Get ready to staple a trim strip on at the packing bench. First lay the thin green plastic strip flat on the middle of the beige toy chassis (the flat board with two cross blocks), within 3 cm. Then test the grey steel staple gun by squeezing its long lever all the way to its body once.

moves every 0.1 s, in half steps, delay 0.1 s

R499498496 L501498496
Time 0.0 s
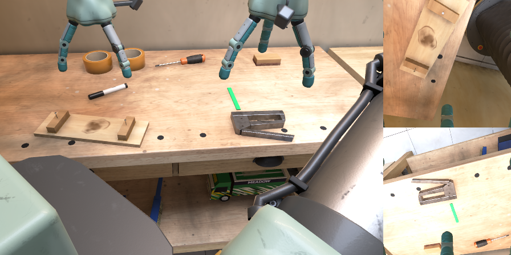C539 R534559366500600500422500562142t500418647i571541647m429541647e554515300 L450572392500600500579500438142t500582647i571459647m429459647e384534398

R499502496 L501502496
R499516496e496520505 L501514496e504518501
R501534496e496538505 L499532496e504536501
R501552496e499556504 L499552497e502554501
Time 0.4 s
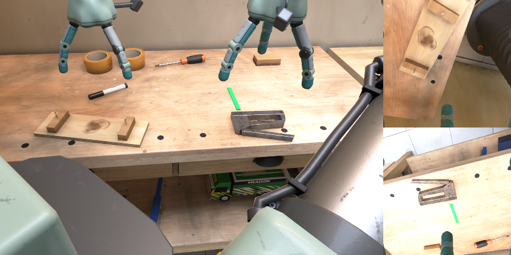C539 R534561366500600500422500562142t500418647i571541647m429541647e554516300 L451573392500600500579500438142t500582647i571459647m429459647e384535398

R501558496e501560504 L499558497e502560501
R499554497e501558504 L501556498e504556501
R499548496e499552504 L501548496e504550501
R499544496e497550503 L501544496e504548501
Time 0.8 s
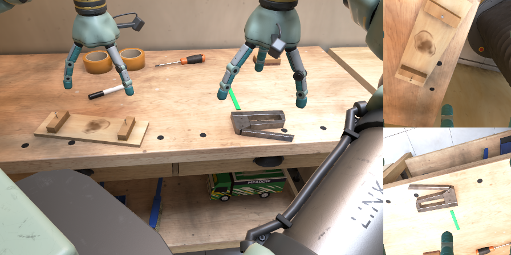C539 R534572366500600500422500562142t500418647i571541647m429541647e555528300 L450585392500600500579500438142t500582647i571459647m429459647e384547398

R499546496e497550503 L499544496e504548501
R499542496e496548505 L499540496e504546501
R501528498e492536504 L501526498e506536500
L501510498
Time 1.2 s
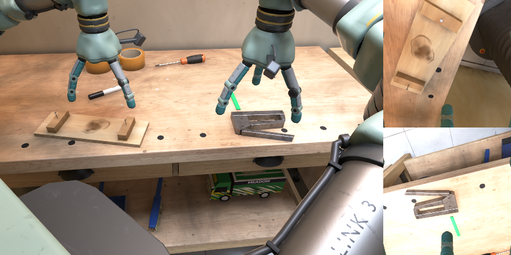C539 R534579366500600500422500562142t500418647i571541647m429541647e555534300 L450592392500600500579500438142t500582647i571459647m429459647e384553398

hold
hold
hold
hold
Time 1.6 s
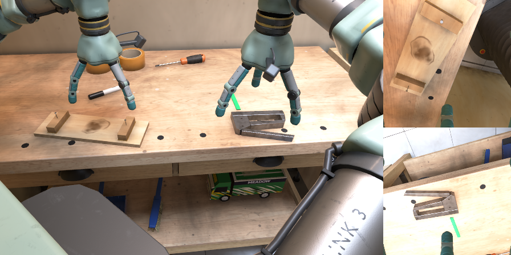C539 R534580366500600500422500562142t500418647i571541647m429541647e554536300 L450593392500600500579500438142t500582647i571459647m429459647e384555398

hold
hold
R499498496
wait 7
Rt500506503i497499501m502499501
Rt500534510i486493506m513492506
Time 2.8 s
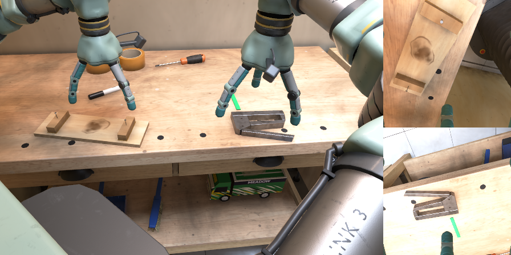C539 R534580366500600500422500562142t500418647i571541647m429541647e554536300 L450593392500600500579500438142t500582647i571459647m429459647e384556398

Rt500566508i466483510m533481510
Rt500589491i455478509m544474508
Rt500582474i458480504m540476504
Rt500551475
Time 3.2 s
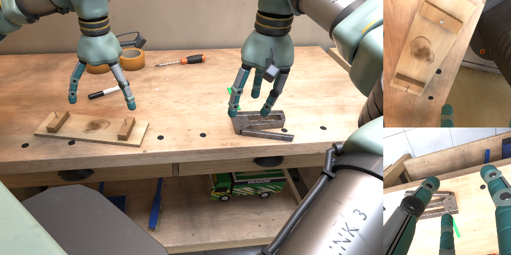C539 R534580366500600500422500562039t500510646i530521658m469518657e554536300 L450593392500600500579500438142t500582647i571459647m429459647e384556398

hold
Rt500505496i495497499m506496499
Rt500492506i492493492m512493491
Rt500483511i494493475m507496475
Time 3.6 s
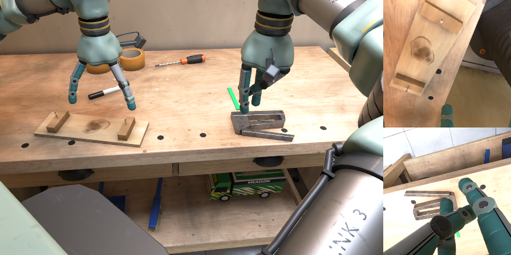C539 R534580366500600500422500562029t500530633i514513655m484508655e554536300 L450593392500600500579500438142t500582647i571459647m429459647e384556398

Rt500475512i498494459m501501459
Rt500480509i507501461m493505465
Rt500480509i504503476m495505478
Rt500488506i501503486m499503487
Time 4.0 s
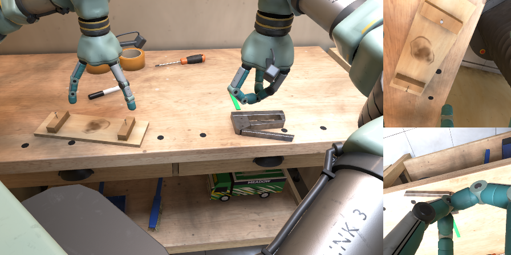C539 R534580366500600500422500562010t500506645i514507613m485508614e554536300 L450593392500600500579500438142t500582647i571459647m429459647e384556398

Rt500494502i503502496m498502494
hold
R500500494501494503500 L503498499t500492500i493504500m507504500
R499502491501484504500 L508498503503496499500t500488500i489506500m511506500
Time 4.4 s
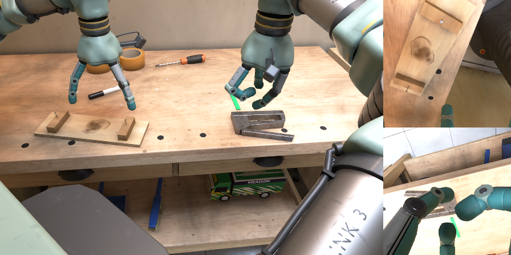C539 R534580366500600500421500561010t500500647i516509609m484510608e554536300 L450593392500600500579500438142t500580647i569460647m431460647e384556398

R498508487500474506500 L514500507503494499500t500489500i490506500m510506500
R497510484499464508500 L520500509503492497500t500491500i491505500m509505500
R495512483500458511500 L525500513503492497500t500494500i490506500m510506500
R495512483502454511500 L528500516504490495500t500495500i490506500m510506500
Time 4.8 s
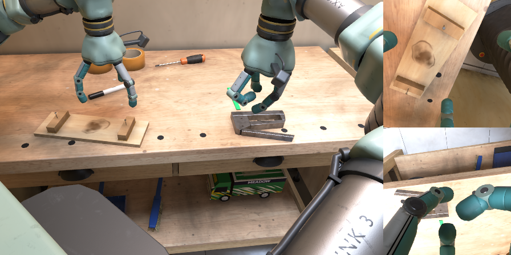C539 R534582364495600499411496545010t500500647i517509609m484510608e556538298 L453593394501600501581500441115t500566647i556468647m444468647e386556398

R494514481502454511500 L532502522504488495500t500495500i491506500m509506500
R496514482502454511500 L534502523506484496500t500493500i490506500m510506500
R496514482504456512500 L539502527506484494500t500492500i490506500m510506500
R496512482504456512500 L543502528506482494500t500492500i490505499m510505499
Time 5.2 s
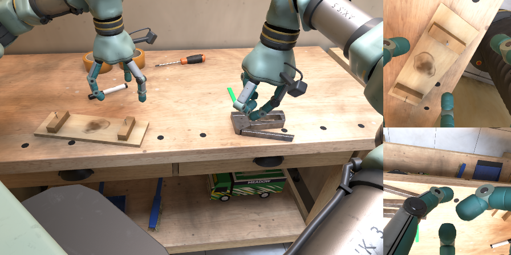C539 R532585362488599499402489518010t500500647i517509609m484510608e559540296 L460594399504600504586499449091t500559647i544475647m456475647e391557399

R494514481506456513500 L544504531507482492500t500492500i490506494m510506494
R496514482506454513500 L544504531505482491500t500491500i489506490m511506490
R496514482506456513500 L544504531505482491500t500491499i489506487m511506487
R496512482509456512500 L544504531505482493500t500489495i490506491m510506491
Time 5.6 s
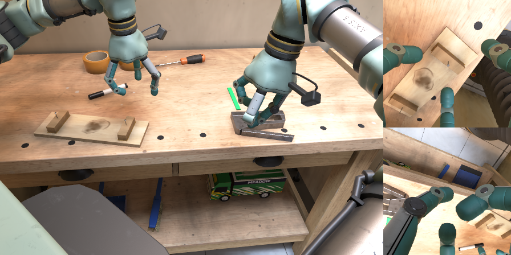C539 R531588359481598498402481491010t500500647i517509609m484510608e562543294 L468595405508599508591496458062t500548647i530483637m470483637e396558400

R494512481509456512500 L546504531506482494500t500488490i495503495m505503495
R496514482509456512500 L546504531507482492500t500488489i497502499m503502499
R496512482508456513500 L547504529505482491500t500488491i497501500m503501500
R496512482510456512500 L544504531505482491500t500491495i498501500m502501500
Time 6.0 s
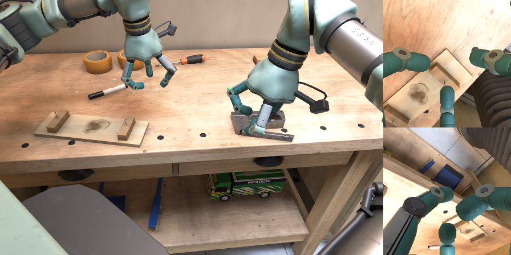C539 R530590356475597497410475464010t500500647i517509609m484510608e565546291 L476596411511599512595493469043t500532635i524486633m476486633e402559401

R496512482512456513500 L544504531505482491500t500495500i492504496m508504496
R494514481512456513500 L544504531505482491500t500506503i499501500m501501500
R493514483512458513500 L546504531504482489500t500502499e544520501
R493514483512458513500 L544504531504482489500t500499498e542520500
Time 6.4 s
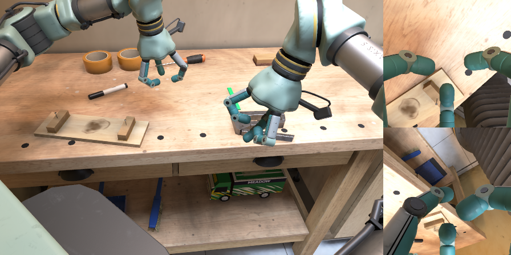C539 R529593353468595496425473440010t500500647i517509609m484510608e567550289 L484597417515598516597488479038t500532635i521488632m479488632e409561401

R495514483514458514500 L544506531504482489500t500496497e540522500
R495512483514458514500 L544506531505482491500i501499500m499499500e541516498
R496512482516458514500 L544506531503482491500t500498500e546514497
R494514481517458512500 L544506531503482491500t500498500e546520495
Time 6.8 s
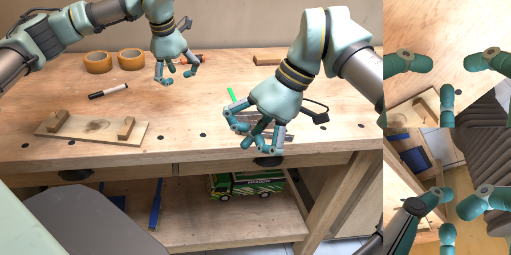C539 R529595351463593495443473422010t500500647i517509609m484510608e569552287 L491599423518596519598484488037t500528633i522487633m478487633e413564401

R494514481519458513500 L544506531504482489500e546520495
R493514483519458513500 L544506531504482489500e543516494
R495512483519460513500 L544506533504482489500e541504493
R493514483519460513500 L544508533504484489500e541498493
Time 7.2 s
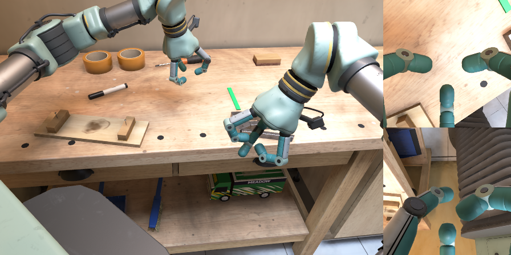C539 R528598349456590495467479408010t500500647i517509609m483510608e571556284 L500600429522595523597477499037t500526633i523487633m477487633e421566400

R493514483519460513500 L544510531504484489500e541508491
R495514483521460514500 L542506530502484488500e546510491
R495512483521460514500 L541510529501482490500e545508488
R494514481521462514500 L541508529501484490500e541502487
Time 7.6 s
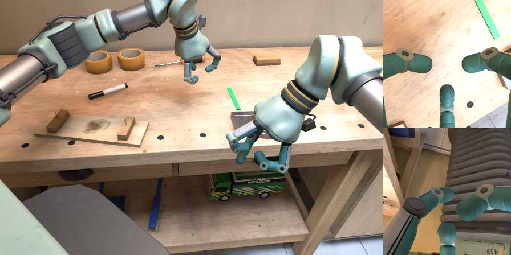C539 R527601346450586494495490401010t500500647i517509609m483510608e573561281 L508603435526593527595471510037t500526633i523487633m477487633e429567398

R493514483522462514500 L539508527504484489500
R493514483522462514500 L536506525504486489500
R493514483524462515500 L532508524503486491500
R493512483525462513500 L531506522501488492500
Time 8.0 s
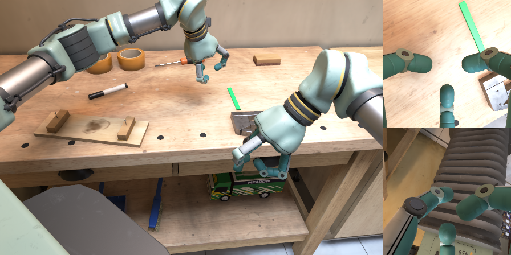C539 R526604343445583493516503401010t500500647i517509609m483510608e574564279 L515604440529591530592465517037t500526633i523487633m477487633e433567397

R493514483525464513500 L529506521501488492500
R493514483525464513500 L526506518501490492500
R493514483526464516500 L524506517501490492500
R493514483526464516500 L521506514501492492500
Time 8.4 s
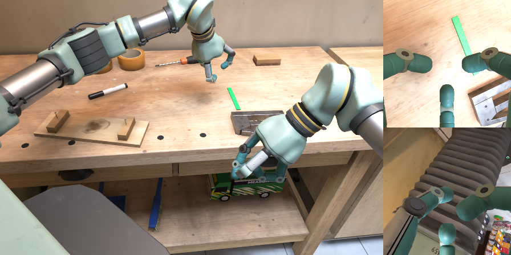C539 R525606341439579493537520409010t500500647i517509609m483510608e576568277 L520606444531589532589461523037t500526633i523487633m477487633e439568395

R493512483527466514500e503516497 L519504513502492494500e530496487
R493514483529466515500e503526492 L515504512502494494500
R493512483529466515500e502532488 L513502511501494496500
R493514483529466515500e501534490 L510502508499496496500
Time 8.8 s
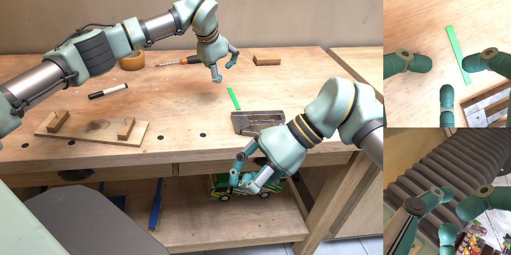C539 R524609338434575492552538424010t500500647i517509609m483510608e577572274 L524607447532588534586458527037t500526633i523487633m477487633e443568393

R493512485529468515500 L509498503501496496500
R493516483531468515500 L502500501501498498500
R493514485531468515500
R493514483531468515500
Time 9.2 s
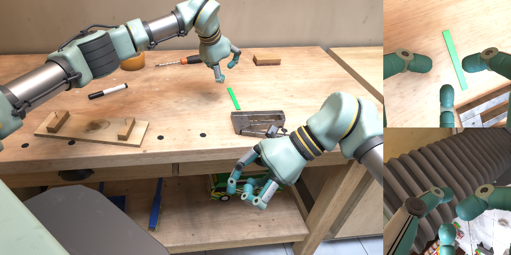C539 R523612335428569492562558447010t500500647i517509609m483510608e577579271 L526608448533588535585456529037t500526633i523487633m477487633e446568392

R493512485533470516500
R493514483533470516500
R493514483533472514500 L497498497
R493514483533472514500
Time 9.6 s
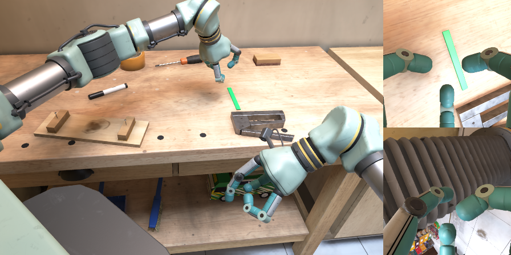C539 R522614333424565491564570469010t500500647i517509609m483510608e578582269 L526607448533588535585456529037t500526633i523487633m477487633e446568392

R493512485533472514500
R493512485533474514500
R494510487529476513500
R495510490524482511500
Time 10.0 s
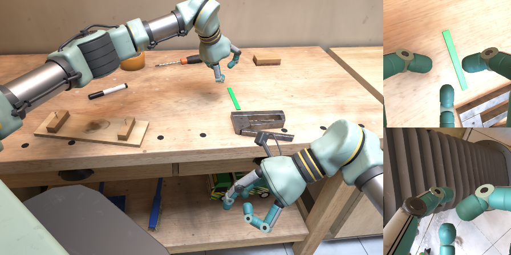C539 R521617330420560491560579494010t500500647i517509609m483510608e578586266 L526608448533588535585456529037t500526633i523487633m477487633e446568392

R496504492516488508500
R496502494
hold
hold
